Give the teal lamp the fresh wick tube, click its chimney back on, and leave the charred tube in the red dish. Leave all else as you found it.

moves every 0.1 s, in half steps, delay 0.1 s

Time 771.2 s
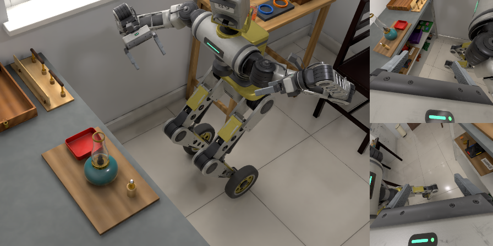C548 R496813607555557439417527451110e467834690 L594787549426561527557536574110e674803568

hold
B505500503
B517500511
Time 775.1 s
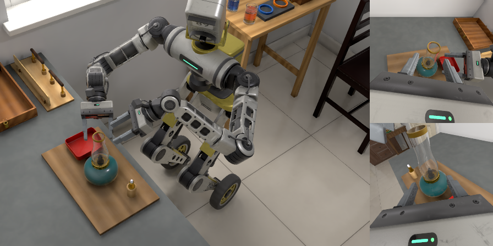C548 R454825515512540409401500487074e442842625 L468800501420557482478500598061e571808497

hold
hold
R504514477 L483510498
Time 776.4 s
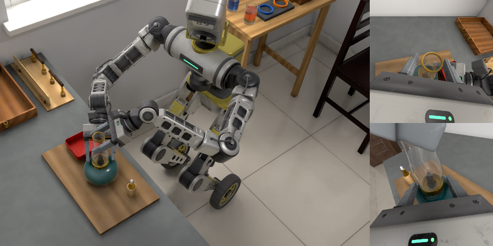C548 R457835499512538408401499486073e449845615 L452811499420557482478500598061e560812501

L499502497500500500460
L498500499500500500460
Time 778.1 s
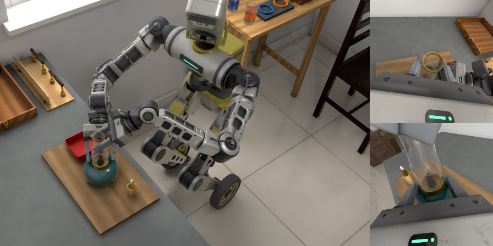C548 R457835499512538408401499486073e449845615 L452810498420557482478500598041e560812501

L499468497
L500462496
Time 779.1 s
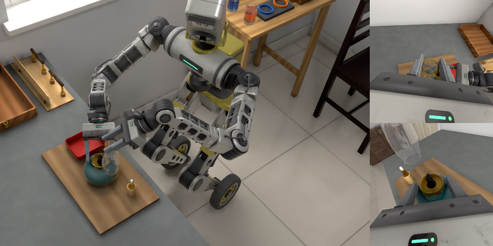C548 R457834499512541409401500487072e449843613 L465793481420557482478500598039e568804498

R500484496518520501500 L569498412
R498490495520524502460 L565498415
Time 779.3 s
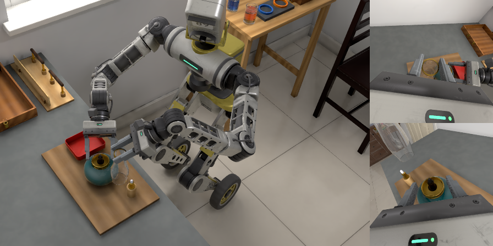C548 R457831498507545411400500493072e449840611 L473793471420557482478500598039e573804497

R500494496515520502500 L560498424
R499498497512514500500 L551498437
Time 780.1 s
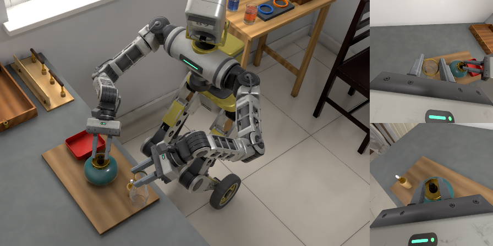C548 R457829497493556417400500508032e450835604 L488792453420557482478500598039e580803496

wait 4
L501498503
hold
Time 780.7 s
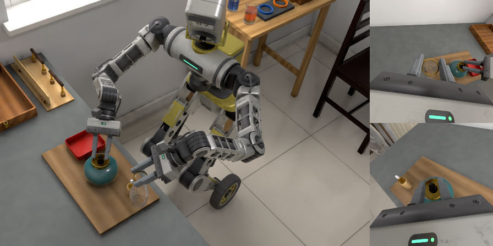C548 R457829497493556417400500509032e450835604 L488792453420557482478500598039e580803496

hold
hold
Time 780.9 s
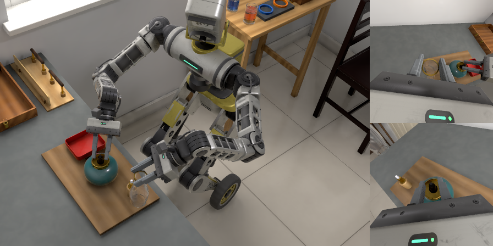C548 R457829497493556417400500509032e450835604 L488792453420557482478500598039e580803496

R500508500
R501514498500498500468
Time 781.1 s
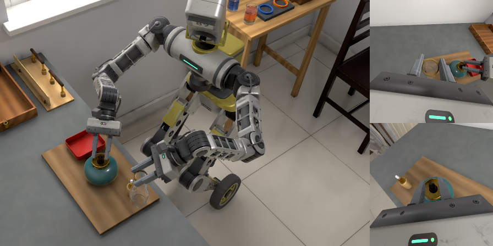C548 R457829497493556417400500509032e450835604 L488792453420557482478500598039e580803496

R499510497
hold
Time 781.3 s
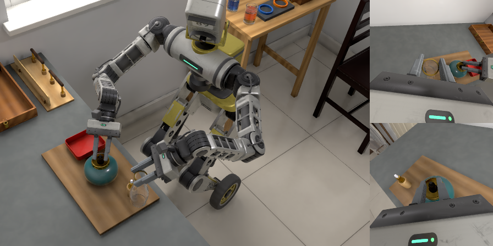C548 R457831497494556417400500508015e450836605 L488792453420557482478500598039e580803496

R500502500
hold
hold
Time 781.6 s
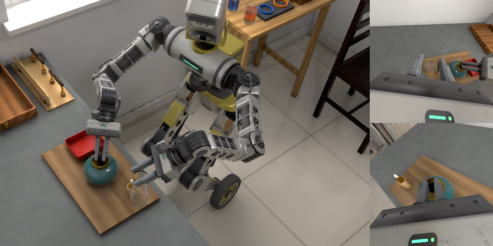C548 R457831497493555417400500508014e450836605 L488792453420557482478500598039e580803496

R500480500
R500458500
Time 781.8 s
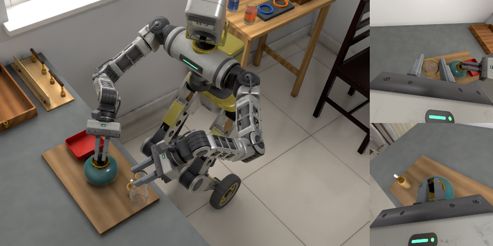C548 R457831497494556417400500508014e450836605 L488792453420557482478500598039e580803496

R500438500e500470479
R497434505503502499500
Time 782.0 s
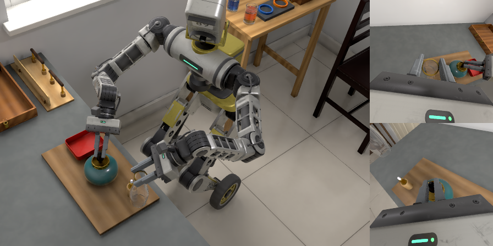C548 R457825497494556417400500508014e450833603 L488792453420557482478500598039e580803496

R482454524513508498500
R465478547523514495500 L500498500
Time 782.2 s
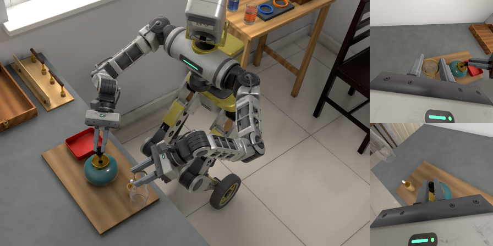C548 R456818498493558419400500509014e450829601 L488792453420557482478500598039e580803496

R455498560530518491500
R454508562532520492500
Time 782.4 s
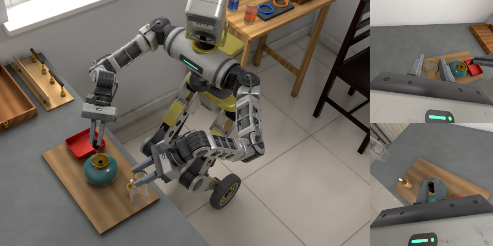C548 R451817504489566425401502515014e448825601 L488792453420557482478500598039e580803496

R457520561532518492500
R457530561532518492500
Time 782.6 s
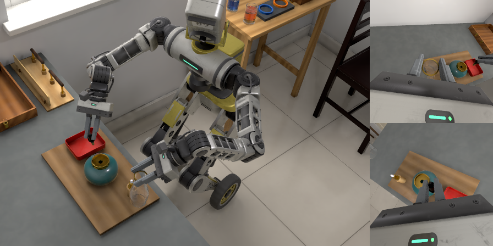C548 R446818511486575435403502523014e446822603 L488792453420557482478500598039e580803496

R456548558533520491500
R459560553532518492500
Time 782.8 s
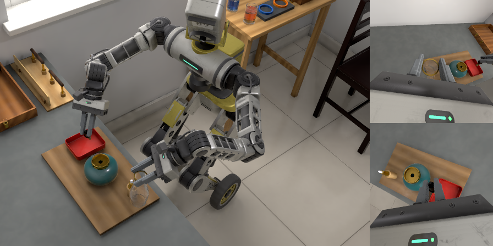C548 R442822518484582445405502530014e444821604 L488792453420557482478500598039e580803496

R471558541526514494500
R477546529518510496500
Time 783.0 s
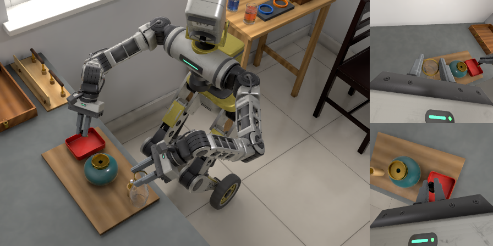C548 R437829523484589456407501536014e443821606 L488792453420557482478500598039e580803496

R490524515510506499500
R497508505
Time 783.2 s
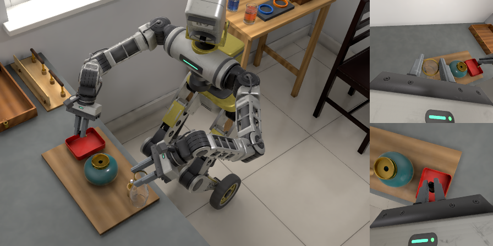C548 R435834526484591462408500539014e443822607 L488792453420557482478500598039e580803496

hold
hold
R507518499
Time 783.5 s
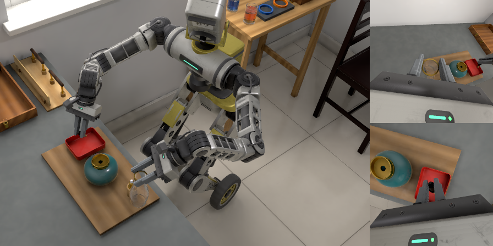C548 R435834526483591463408499540014e443822607 L488792453420557482478500598039e580803496

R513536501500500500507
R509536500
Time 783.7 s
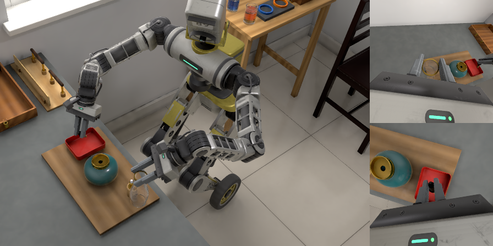C548 R436835526483591463408499540014e443823608 L488792453420557482478500598039e580803496

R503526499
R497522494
